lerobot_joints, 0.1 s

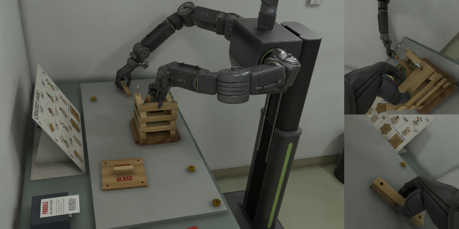R joints 89 69 -124 84 86 -18 10, 538 -426 877, 0 0 -100, 98 19 0, 17, tips 13 23 104, 20 53 105, 5 53 105, -8 34 53, -17 33 48. L joints 102 37 -110 110 102 -38 -26, 466 20 1033, 16 0 -99, 0 100 0, 29, tips 13 -19 105, 20 -60 106, 5 -60 105, -9 -34 54, -18 -33 48. Torso joints 778. Base. Camera 770 1274 1788, -24 -82 -53, -97 25 5
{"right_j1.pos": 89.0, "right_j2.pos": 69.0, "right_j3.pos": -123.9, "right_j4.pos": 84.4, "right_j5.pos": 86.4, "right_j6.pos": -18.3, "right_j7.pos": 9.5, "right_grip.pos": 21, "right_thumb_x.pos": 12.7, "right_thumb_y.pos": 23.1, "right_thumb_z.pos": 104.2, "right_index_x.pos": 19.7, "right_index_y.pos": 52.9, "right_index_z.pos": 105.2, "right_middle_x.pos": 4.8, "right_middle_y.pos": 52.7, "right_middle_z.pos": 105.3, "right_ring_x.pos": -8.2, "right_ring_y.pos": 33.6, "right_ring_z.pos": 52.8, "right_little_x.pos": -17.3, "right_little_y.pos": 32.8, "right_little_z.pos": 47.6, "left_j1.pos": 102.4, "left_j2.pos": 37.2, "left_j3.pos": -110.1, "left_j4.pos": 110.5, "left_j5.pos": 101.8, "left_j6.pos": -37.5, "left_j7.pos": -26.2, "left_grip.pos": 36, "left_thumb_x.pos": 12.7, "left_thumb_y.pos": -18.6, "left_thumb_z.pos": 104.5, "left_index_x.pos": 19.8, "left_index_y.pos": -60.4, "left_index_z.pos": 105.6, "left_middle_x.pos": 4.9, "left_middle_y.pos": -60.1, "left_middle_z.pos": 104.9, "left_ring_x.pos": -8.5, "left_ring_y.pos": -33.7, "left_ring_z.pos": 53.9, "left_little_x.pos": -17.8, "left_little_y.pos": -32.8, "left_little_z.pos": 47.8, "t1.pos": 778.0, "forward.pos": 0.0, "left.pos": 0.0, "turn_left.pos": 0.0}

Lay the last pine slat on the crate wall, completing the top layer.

{"right_j1.pos": 91.9, "right_j2.pos": 71.1, "right_j3.pos": -123.1, "right_j4.pos": 87.3, "right_j5.pos": 85.8, "right_j6.pos": -21.8, "right_j7.pos": 9.3, "right_grip.pos": 3, "right_thumb_x.pos": 13.7, "right_thumb_y.pos": 38.8, "right_thumb_z.pos": 99.4, "right_index_x.pos": 18.6, "right_index_y.pos": 45.1, "right_index_z.pos": 102.4, "right_middle_x.pos": 4.5, "right_middle_y.pos": 42.9, "right_middle_z.pos": 101.3, "right_ring_x.pos": -8.3, "right_ring_y.pos": 33.7, "right_ring_z.pos": 51.7, "right_little_x.pos": -17.3, "right_little_y.pos": 32.8, "right_little_z.pos": 45.6, "left_j1.pos": 104.8, "left_j2.pos": 39.0, "left_j3.pos": -106.3, "left_j4.pos": 109.5, "left_j5.pos": 107.3, "left_j6.pos": -42.8, "left_j7.pos": -29.5, "left_grip.pos": 36, "left_thumb_x.pos": 12.9, "left_thumb_y.pos": -18.6, "left_thumb_z.pos": 104.5, "left_index_x.pos": 19.8, "left_index_y.pos": -61.2, "left_index_z.pos": 105.6, "left_middle_x.pos": 4.9, "left_middle_y.pos": -59.4, "left_middle_z.pos": 104.9, "left_ring_x.pos": -8.6, "left_ring_y.pos": -33.8, "left_ring_z.pos": 55.0, "left_little_x.pos": -17.9, "left_little_y.pos": -32.8, "left_little_z.pos": 48.8, "t1.pos": 778.0, "forward.pos": 0.1, "left.pos": 0.1, "turn_left.pos": 0.0}
